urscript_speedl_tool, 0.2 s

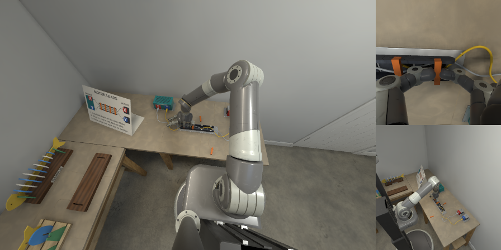R -31 867 534, -8 100 1, -99 -8 12, 5, tips 0 -17 156, 30 125 156, 0 11 159, -30 122 160. Base. Camera 1694, 0 85 53, 100 0 0

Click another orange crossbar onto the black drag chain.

speedl(in_tool([0.005, 0.004, 0.017, 0.00, 0.00, 0.00]), a=5)
rq_move(255)
set_thumb([0.000, 0.000, 0.000])
set_index([0.000, 0.000, 0.000])
set_middle([0.000, 0.000, 0.000])
set_ring([0.000, 0.000, 0.000])
set_base([0.000, 0.000, 0.00])
